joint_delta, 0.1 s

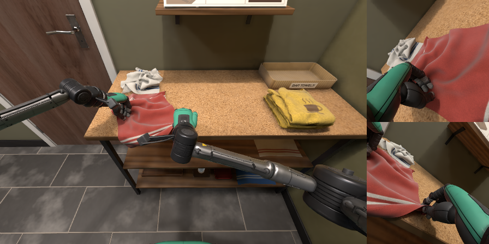R joints 53 24 -73 112 -10 -85 75, 526 9 833, 41 -2 -91, 91 -1 41, 0, tips 19 53 123, 27 61 127, 4 44 123, -13 46 122, -27 49 109. L joints 73 59 -75 94 67 -45 14, 597 239 816, 3 -1 -100, -91 40 -3, 6, tips 15 -36 124, 21 -57 125, 4 -57 125, -13 -58 122, -28 -59 109. Torso joints 210. Base. Head 0 38. Camera 157 0 1257, 68 0 -74, 0 -100 0

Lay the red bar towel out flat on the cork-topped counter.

R498500499499497501502500t501527484i493474489m501496498r500500500l500500500 L506468504442555508406499t499500500i500500501m500500500r500500500l500500500 B500500500
